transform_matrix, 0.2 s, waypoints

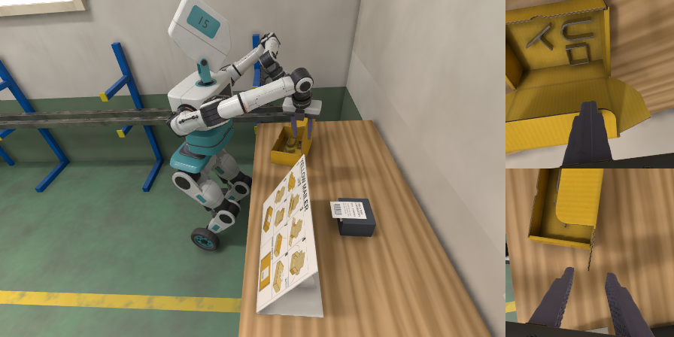R 563 -167 232, 1 26 -97, 100 -3 0, 46. L 495 81 215, 56 -2 -83, 3 100 0, 0. Base. Camera 700 -1043 820, -29 70 -65, 94 33 -7
right matrix: 0.028 1.000 0.009 0.563 0.965 -0.030 0.262 -0.167 0.262 0.002 -0.965 0.232; gripper: 0.046
left matrix: -0.831 0.029 0.556 0.495 0.022 1.000 -0.018 0.081 -0.557 -0.003 -0.831 0.215; gripper: 0.000
base: 0.000 0.000 0.000

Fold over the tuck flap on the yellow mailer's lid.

right matrix: 0.029 1.000 0.009 0.563 0.965 -0.030 0.261 -0.167 0.261 0.002 -0.965 0.231
left matrix: -0.733 0.028 0.680 0.505 0.021 1.000 -0.019 0.081 -0.680 0.001 -0.733 0.190
